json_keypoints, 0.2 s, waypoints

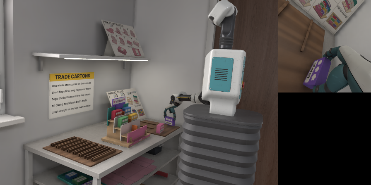R 441 -680 80, -6 -14 -99, 93 -36 0, 79, tips 16 1 125, 24 95 126, 6 95 125, -10 41 56, -21 40 52. Base. Camera -155 1289 575, 41 -90 -15, -91 -42 6
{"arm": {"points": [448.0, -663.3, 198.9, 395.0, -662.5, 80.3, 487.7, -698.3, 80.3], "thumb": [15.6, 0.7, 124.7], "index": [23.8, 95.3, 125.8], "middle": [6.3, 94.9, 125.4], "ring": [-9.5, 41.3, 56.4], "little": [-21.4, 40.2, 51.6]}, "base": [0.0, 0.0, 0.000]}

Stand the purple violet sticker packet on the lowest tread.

{"arm": {"points": [448.0, -661.9, 215.6, 402.0, -663.6, 97.0, 481.1, -694.2, 97.0], "thumb": [16.1, 12.3, 125.2], "index": [23.6, 90.4, 126.5], "middle": [6.2, 87.4, 125.3], "ring": [-10.6, 43.3, 55.6], "little": [-21.3, 41.1, 50.7]}, "base": [0.0, 0.2, 0.000]}
